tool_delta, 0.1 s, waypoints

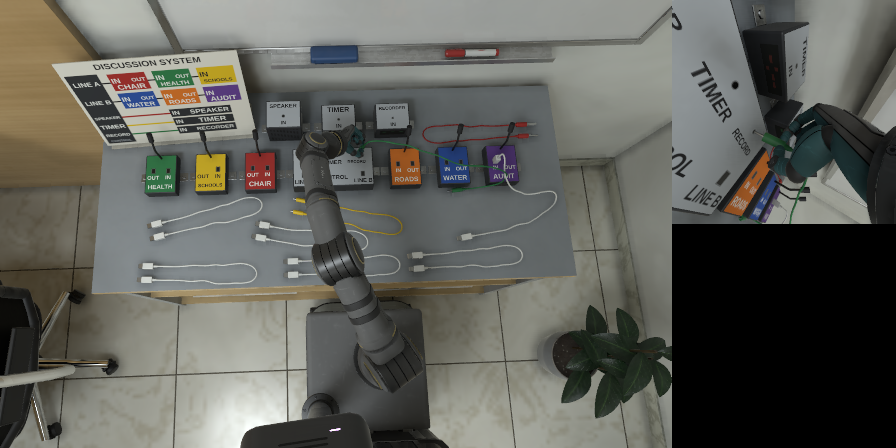R 97 1199 494, 71 68 -19, 11 16 98, 2, tips 15 28 90, 16 47 92, 5 38 52. Base. Camera 1280, 2 97 23, 100 -2 0

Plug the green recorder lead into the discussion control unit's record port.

R504497497495486508499t501508496i501493496m500500500 B500500500
